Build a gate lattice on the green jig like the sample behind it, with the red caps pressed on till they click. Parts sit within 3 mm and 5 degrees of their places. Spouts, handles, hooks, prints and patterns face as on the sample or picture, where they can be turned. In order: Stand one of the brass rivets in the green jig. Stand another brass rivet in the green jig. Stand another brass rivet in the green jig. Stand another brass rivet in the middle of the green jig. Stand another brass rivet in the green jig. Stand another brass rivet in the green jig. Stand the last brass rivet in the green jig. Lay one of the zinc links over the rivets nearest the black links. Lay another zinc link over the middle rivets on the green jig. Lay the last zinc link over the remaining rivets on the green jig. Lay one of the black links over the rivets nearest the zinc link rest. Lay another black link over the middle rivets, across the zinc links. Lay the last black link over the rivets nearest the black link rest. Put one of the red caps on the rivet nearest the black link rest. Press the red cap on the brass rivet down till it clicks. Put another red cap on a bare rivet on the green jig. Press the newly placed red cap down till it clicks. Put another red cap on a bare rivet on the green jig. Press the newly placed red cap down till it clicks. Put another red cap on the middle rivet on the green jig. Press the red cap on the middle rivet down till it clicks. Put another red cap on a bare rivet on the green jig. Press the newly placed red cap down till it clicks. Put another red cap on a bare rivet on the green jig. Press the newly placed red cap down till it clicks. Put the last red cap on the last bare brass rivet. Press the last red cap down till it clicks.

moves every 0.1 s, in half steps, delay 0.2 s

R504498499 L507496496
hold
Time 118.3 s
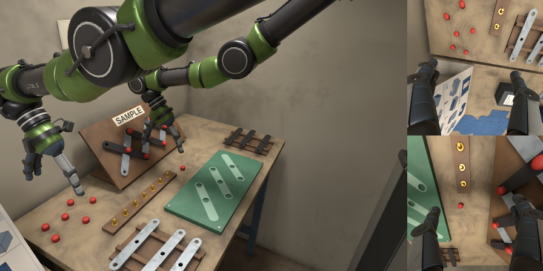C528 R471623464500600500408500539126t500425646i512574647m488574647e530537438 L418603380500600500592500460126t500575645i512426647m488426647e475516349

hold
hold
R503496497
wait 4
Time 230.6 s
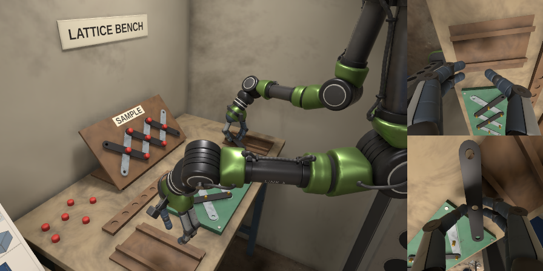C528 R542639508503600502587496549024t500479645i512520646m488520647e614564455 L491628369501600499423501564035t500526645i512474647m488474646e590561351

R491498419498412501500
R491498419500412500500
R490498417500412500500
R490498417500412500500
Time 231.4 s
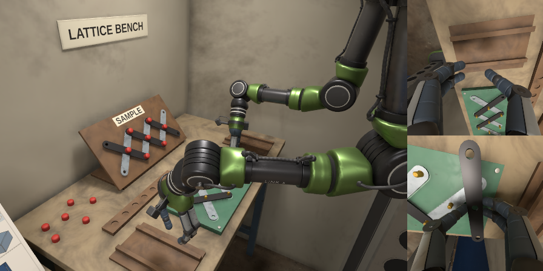C528 R539639483500600504510496599024t500479645i512520646m488520647e612564454 L491628368501600499423501564035t500526645i512474647m488474646e590561351

R496512453498450501500
R499514471500468500500
R501512484
R501508493
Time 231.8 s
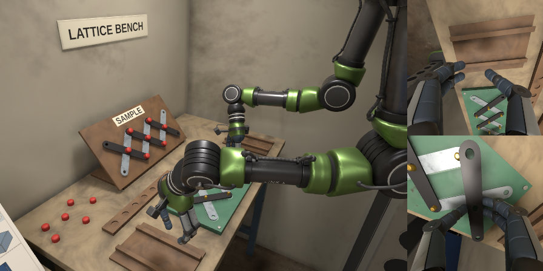C528 R538641473499600503475497597024t500479645i512520646m488520647e610564454 L491628368501600499423501564035t500526645i512474647m488474646e590561351

hold
hold
hold
hold
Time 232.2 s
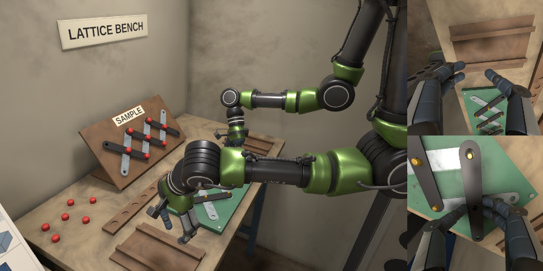C528 R537642472499600503470496595024t500479645i512520646m488520647e610564454 L491628368501600499423501564035t500526645i512474647m488474646e590561351

R502500499
R503502501500498500500
R503504501
R503506501
R502510499
R502514499
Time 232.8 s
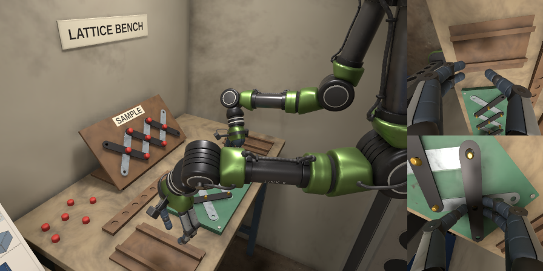C528 R538643472499600503469497595024t500479645i512520646m488520647e609564455 L491628368501600499423501564035t500526645i512474647m488474646e590561351

R502514499
R502512499
hold
Ri500493497m500493498
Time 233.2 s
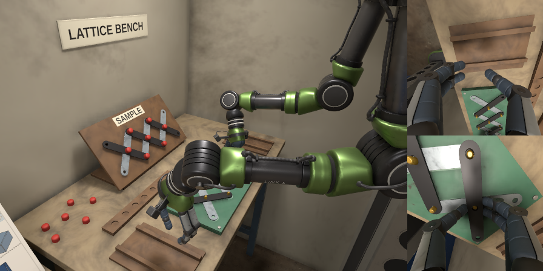C528 R538645472499600503469497595024t500479645i512520646m488520647e609564455 L491628368501600499423501564035t500526645i512474647m488474646e590561351

hold
hold
R502500499t500504499i500496499m500496499 L501500511500504500500t500496500i500505500m500504500
R502498499t500500501i500500501m500499500 L501502527500510500500
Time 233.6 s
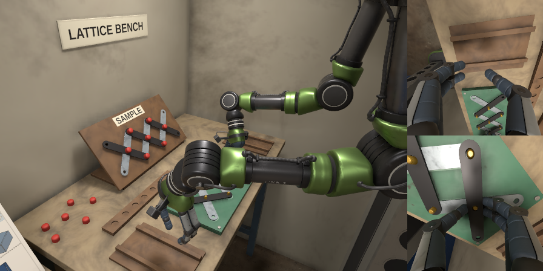C528 R538645472499600503469497595023t500480645i512520646m488520647e608563455 L492628368501600499423501564035t500526645i512474647m488474646e590561351

R502496499501500502500t500498500i500502500m500501500 L500506556500518500500i500505500m500504501
Rt500497500i500503500m500503500 L500508586499526498500t500499500i500501500m500500501
R502490499t500496500i500503500m500504500 L500510613497536499500t500496499i500503499m500503499
R503482501500502500500i500503500m500504500 L500512633497542499500t500499500i500502499m500502499
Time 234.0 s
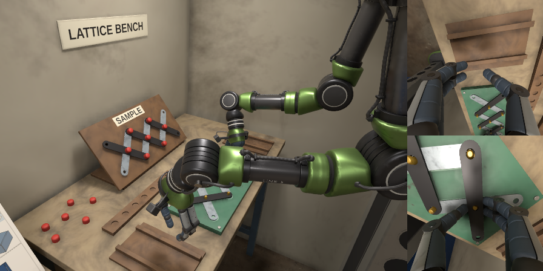C528 R538645472499600503469497595027t500478645i512522647m488521647e609564455 L491628373501600499427501568027t500523645i512479647m488478647e588562350

R507470505500508500500t500497500 L499514645497548499500t500497499i500504499m500504499
R511460512500518500500 L499514654499548498500t500500501i500500501m500501501
R520458526500536500500 L498514657499550498500t500499500i500501500m500501500
R529460539500556500500 L498514657499550498500t500501501i500498501m500499501
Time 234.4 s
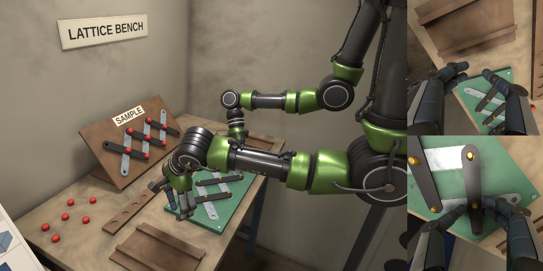C528 R538642472499600503471497596034t500474645i512525646m488525647e611564454 L491630393501600496444504583022t500520644i512482646m488480646e578563348

R538470550498574501500 L498514657499550498500i500499500
R544476558499586503500 L500514656499548498500
R546482562499592503500 L499514654499548498500
R548482565501594502500 L499514654500548500500
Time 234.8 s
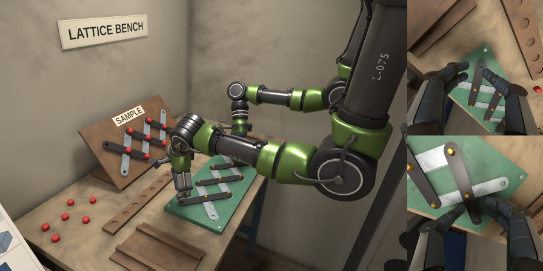C528 R542636479500600503500497600035t500474645i512525646m488526647e617564452 L490633418500600494468505594024t500521645i512481647m488480647e563564356

R548484565500596500500 L498514655500550500500
R548484565500596500500 L498514655499550498500
R548486565499596503500 L497516650499548498500
R548486565499596503500 L498516643499546498500
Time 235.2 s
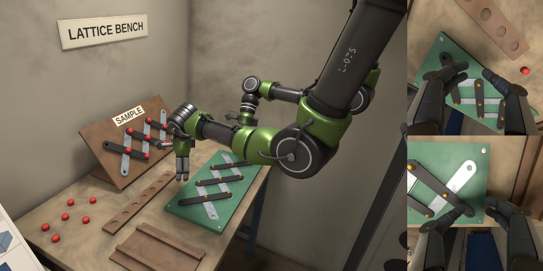C528 R549634489500600503549497587035t500474645i512525646m488526647e623564446 L489636442499600493493507600025t500521646i512480646m488479647e549561371

R550486564501596502500 L500520624500540500500
R550484564501596502500 L500522599500532500500
R550484564500596500500 L502522564502520499500
R548484565500596500500 L502520535502512499500
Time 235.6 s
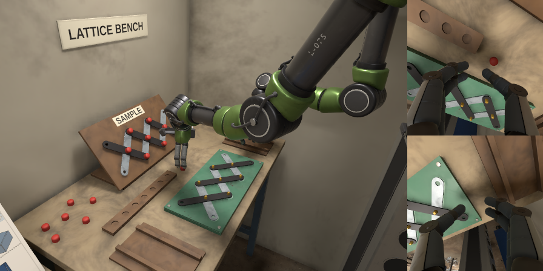C528 R556632499501600501586499552035t500474645i512525646m488526647e626563441 L489639464498600492517508598025t500521646i512480646m488479647e537552390

R547484564500596500500
R546484562501594502500
R544484558501588502500
R539486554503580501500
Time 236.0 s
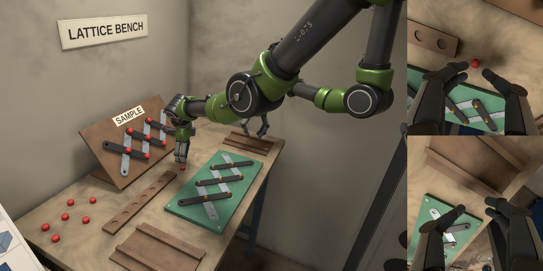C528 R564630510501600500600499502035t500474645i512525646m488526647e626563437 L489642471498600492525508597025t500521646i512480646m488479647e533547396

R530490541502562499500
R522492529502544499500
R513494516
R508496507500512500500
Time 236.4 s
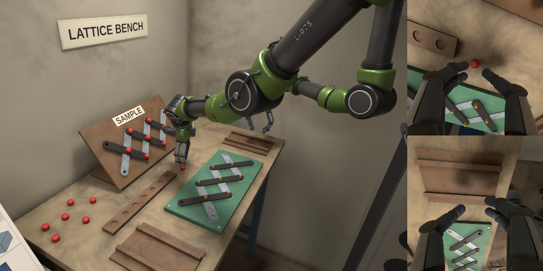C528 R569628518501600500592499462035t500474645i512525646m488526647e626562435 L489642470498600493525508597025t500521646i512480646m488479647e533547396

hold
L501498497
R501498497
hold
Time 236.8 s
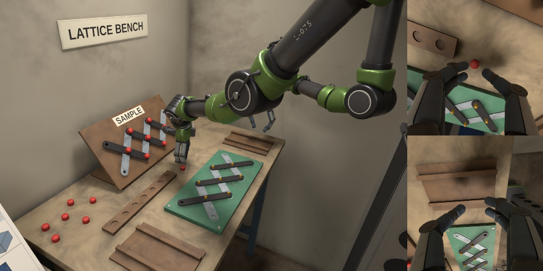C528 R571628520501600500589499455035t500474645i512525646m488526647e626562435 L489642471498600493525508597025t500521646i512480646m488479647e533547396

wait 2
Le498504501
Re502510499 Le502512499
Re502516499 Le504520495
Re502520499 L501498497e505528493
Re502526499 Le508534489
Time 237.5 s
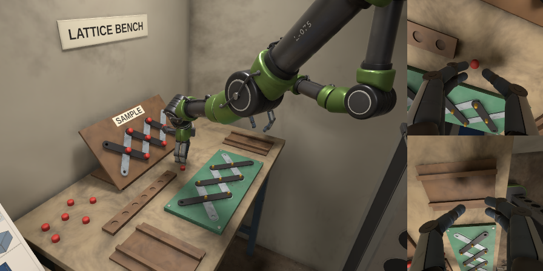C528 R571628519501600500589499455035t500474645i512525646m488526647e626563435 L489642471498600493525508597025t500521646i512480646m488479647e534548396

Re502530499 Le508540489
R501496497e500534500 Le510544488
Re500538500 L502496499e510548488
Re500544500 Le510552488
